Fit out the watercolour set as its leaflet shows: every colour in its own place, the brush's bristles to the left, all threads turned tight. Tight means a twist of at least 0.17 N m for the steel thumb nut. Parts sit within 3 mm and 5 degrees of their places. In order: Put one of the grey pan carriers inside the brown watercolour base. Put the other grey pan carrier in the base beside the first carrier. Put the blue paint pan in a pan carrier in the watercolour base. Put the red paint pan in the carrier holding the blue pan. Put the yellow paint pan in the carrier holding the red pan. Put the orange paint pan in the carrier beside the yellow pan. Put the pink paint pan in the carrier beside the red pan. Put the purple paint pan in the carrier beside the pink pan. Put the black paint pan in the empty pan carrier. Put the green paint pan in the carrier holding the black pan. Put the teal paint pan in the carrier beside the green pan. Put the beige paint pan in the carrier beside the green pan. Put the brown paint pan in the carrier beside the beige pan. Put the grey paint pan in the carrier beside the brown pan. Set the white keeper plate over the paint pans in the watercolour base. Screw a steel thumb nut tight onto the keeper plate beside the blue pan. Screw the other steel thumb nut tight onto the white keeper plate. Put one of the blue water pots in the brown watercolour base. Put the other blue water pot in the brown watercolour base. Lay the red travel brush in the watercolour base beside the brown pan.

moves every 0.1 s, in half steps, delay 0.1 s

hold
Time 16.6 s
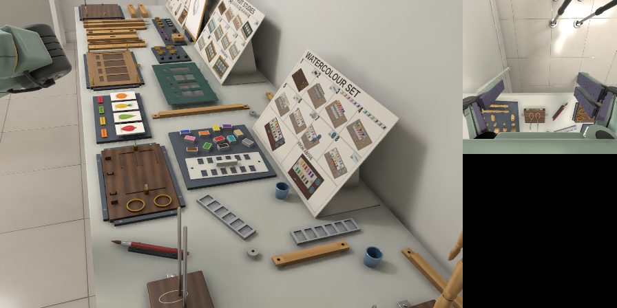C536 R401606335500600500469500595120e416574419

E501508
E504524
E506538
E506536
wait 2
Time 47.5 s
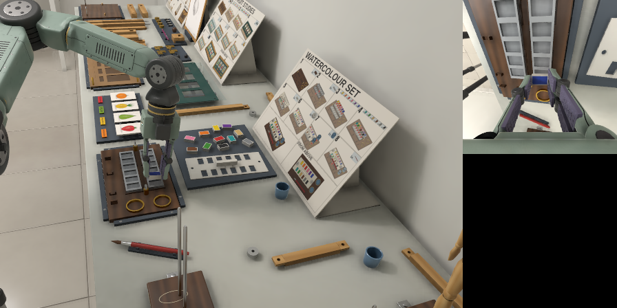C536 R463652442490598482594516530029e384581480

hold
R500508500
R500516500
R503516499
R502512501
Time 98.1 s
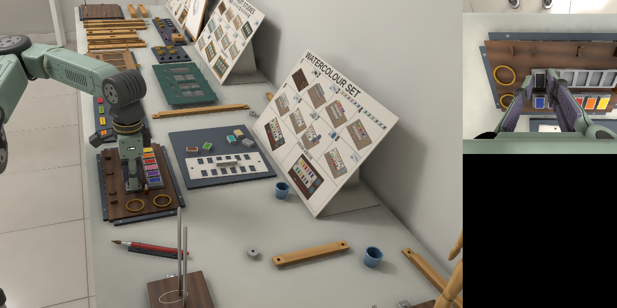C536 R450657437500600500467500595024e372603483

R500472500
R512460514500492500500
R532464537500480500500
R555476564500466500500
R574488587500454500500
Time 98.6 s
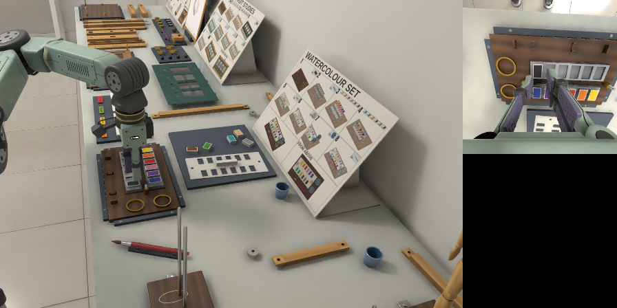C536 R452650440500600500461500592024e374599483

R583498598500448500500
R587502602501446498500
R588502604503446499500
R590500607503444499500
R586502601503446499500
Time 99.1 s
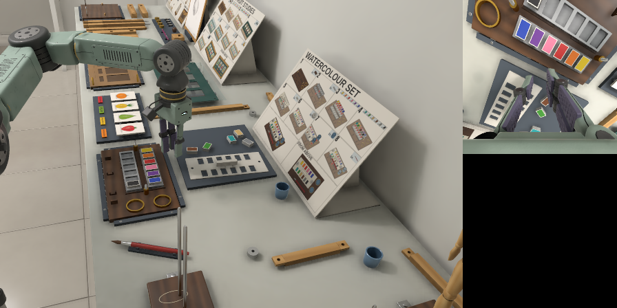C536 R474649465499600499425500566024e386597484

R583506598503448499500
R565514577503458499500
R544522551503472499500
R522524525503486497500
R509514510
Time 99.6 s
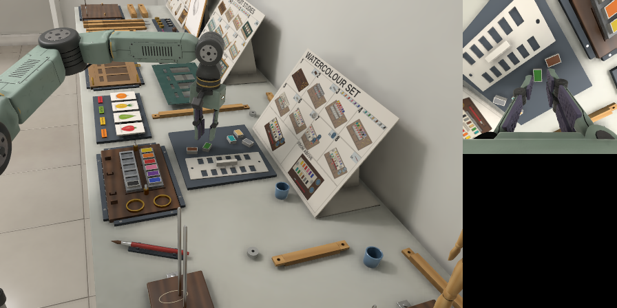C536 R492651486499600499405499532024e403597483

R501504503501498498500
R500500500
hold
hold
hold
R500512500
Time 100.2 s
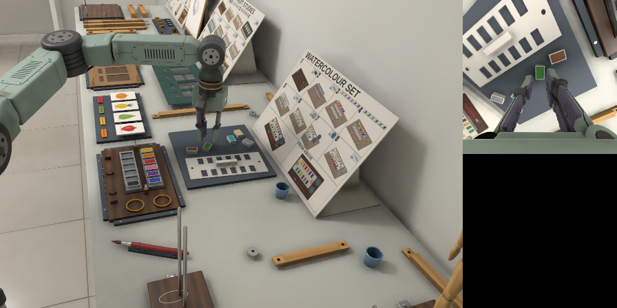C536 R493653487500600500404500529024e403598483

R500524500
R500528500
R500524500
R500516500
hold
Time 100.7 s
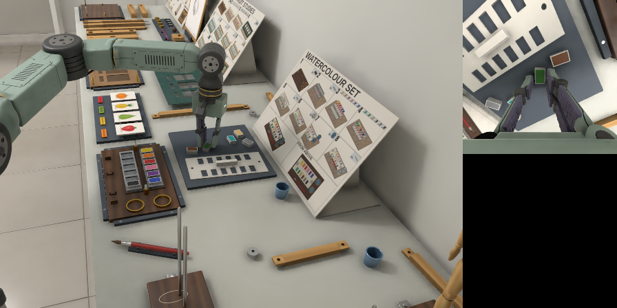C536 R493658487500600500404500529024e403600483

hold
R500500500500500500489
hold
hold
hold
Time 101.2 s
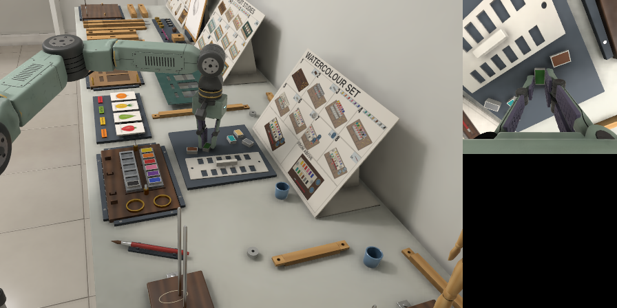C536 R493659487500600500404500529019e403601483

hold
hold
R500486500
R499470497500496500500
R490452494498478499500
R477448488496456498500
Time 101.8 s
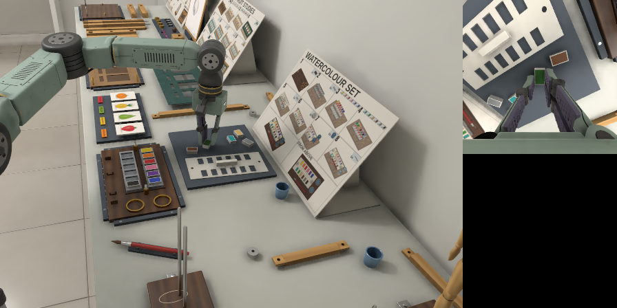C536 R493655487500600500404500527018e403599483

R451458477495432496500
R430474466494418493500
R421490460494412493500
R418496459494410493500
R416500458494410493500
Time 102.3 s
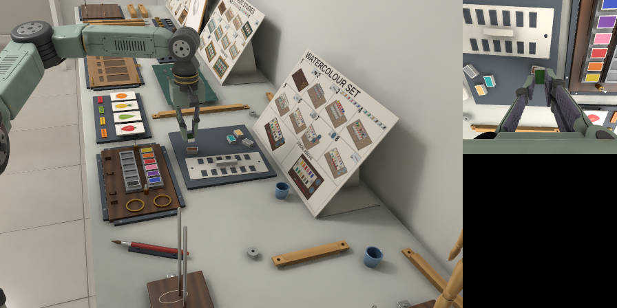C536 R478647480506600498408505462018e387594483

R418500459495410491500
R416500458498408490500
R418500459499410491500
R415502460501408492500
R419502461502412494500e425474462
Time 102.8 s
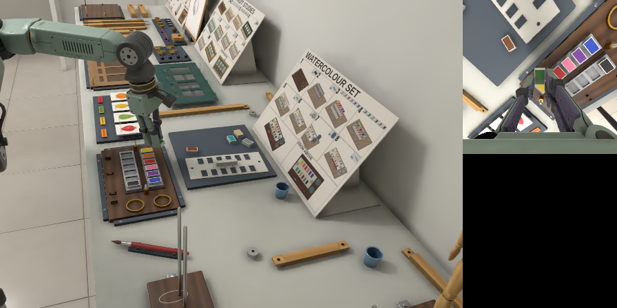C536 R456647469514599506465510407018e360589478

R422510463504416495500
R433518468504424495500
R453524478503442497500
R474526489501466498500
R489518495500484500500
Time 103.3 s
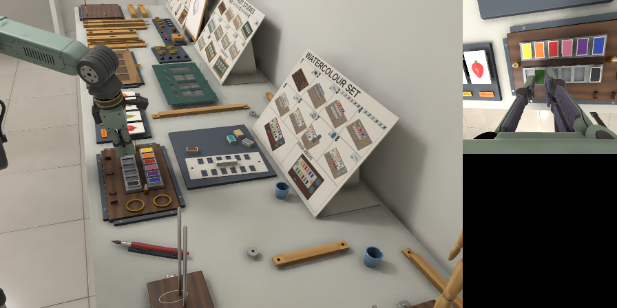C536 R440651462511598518528514405018e345583469

hold
hold
hold
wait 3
R500510500
R500518500
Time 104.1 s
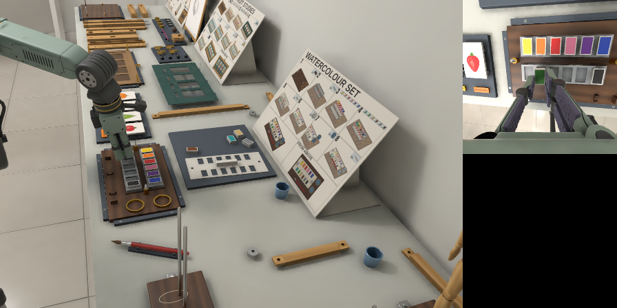C536 R439652461510598518532514406018e345583469

R500516500
R500510500
R500506500495500502500
R500504500490500504500
R501502503482498507500
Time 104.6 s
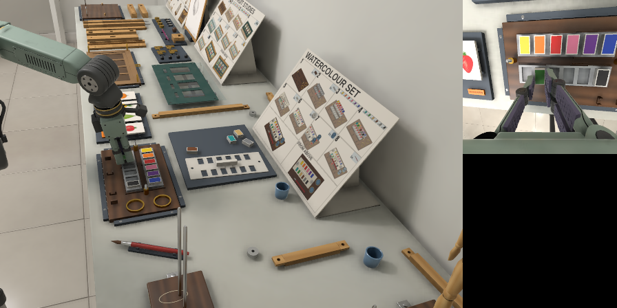C536 R439656461509598516532512406018e345585470

R501502503478498510500
R502504505481500509500
R501506503487500505500
R501506503491500505500
R501504503498500506500
